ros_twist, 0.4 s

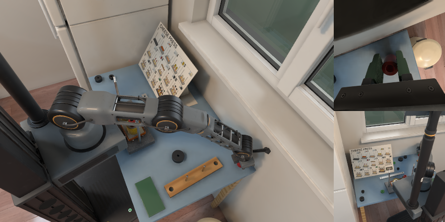R 586 -412 36, 32 -13 -94, -37 -93 0, 28. Base. Camera 47 -520 965, 36 46 -81, 81 -58 3

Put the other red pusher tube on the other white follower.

twist: {linear: {x: -0.021, y: 0.035, z: 0.050}, angular: {x: 0.00, y: 0.00, z: 0.17}}
gripper: {position: 0.001}
cmd_vel: {linear: {x: 0.000, y: 0.000}, angular: {z: 0.000}}
